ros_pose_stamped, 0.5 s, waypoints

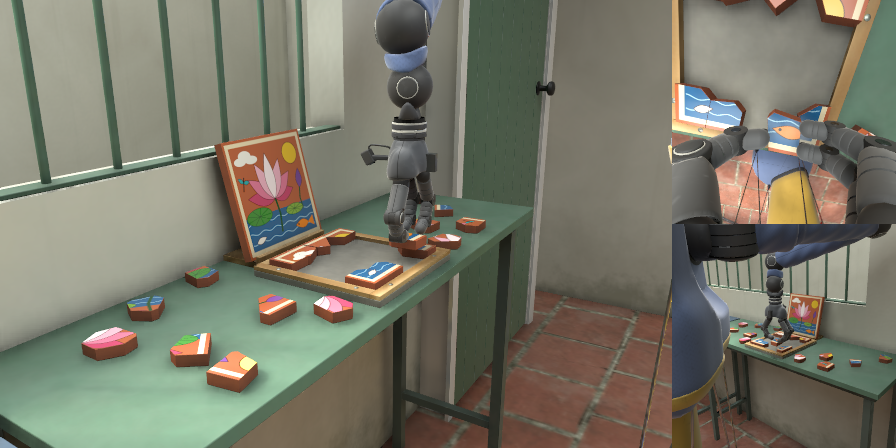R 547 -298 859, 0 1 -100, -51 -86 -1, 33, tips 0 -28 159, 15 27 160, -15 26 160. Base. Camera 753 712 1189, -7 -96 -28, -100 8 -2
pose: {position: {x: 0.5468, y: -0.2982, z: 0.8595}, orientation: {x: -0.965, y: 0.263, z: -0.001, w: 0.003}}
gripper: {position: 0.0326}
thumb: {thumb_x: 0.0000, thumb_y: -0.0284, thumb_z: 0.1585}
index: {index_x: 0.0152, index_y: 0.0270, index_z: 0.1596}
middle: {middle_x: -0.0152, middle_y: 0.0264, middle_z: 0.1601}
base: {forward: 0.0000, left: 0.0000, turn_left: 0.000}

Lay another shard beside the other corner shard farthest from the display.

pose: {position: {x: 0.5468, y: -0.2963, z: 0.8582}, orientation: {x: -0.967, y: 0.253, z: -0.001, w: 0.002}}
gripper: {position: 0.0178}
thumb: {thumb_x: 0.0000, thumb_y: -0.0209, thumb_z: 0.1553}
index: {index_x: 0.0152, index_y: 0.0225, index_z: 0.1578}
middle: {middle_x: -0.0152, middle_y: 0.0201, middle_z: 0.1577}
base: {forward: 0.0000, left: 0.0002, turn_left: 0.001}
